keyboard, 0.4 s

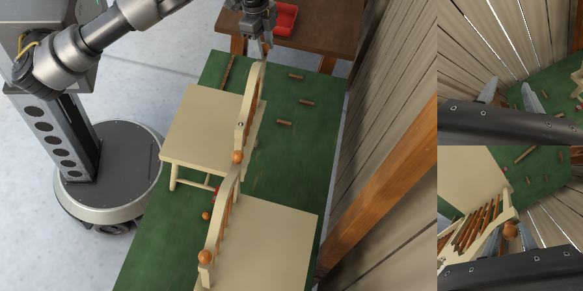R 134 843 814, 24 95 -19, 61 0 80, 38. L 152 894 1036, 87 42 -26, -48 64 -60, 50. Base. Camera 1375, 1 86 51, 100 -1 0

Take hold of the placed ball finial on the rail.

R> a1 r1 w1 i5 j7
